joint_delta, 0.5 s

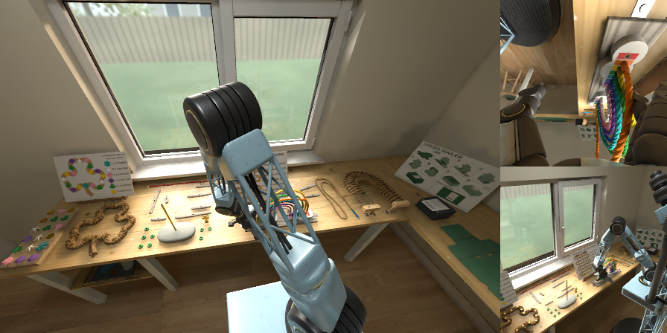R joints -36 35 -11 133 -42 38 68, 471 46 101, -1 -57 -82, 100 -4 1, 147, tips 0 -83 176, 30 125 157, 0 87 176, -30 125 157. Torso joints 504. Base. Camera 24 188 905, 75 -14 -65, -19 -98 0

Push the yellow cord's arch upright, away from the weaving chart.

R500503502500503504498481t500500500i500500500m500484504r500500500 B500500500
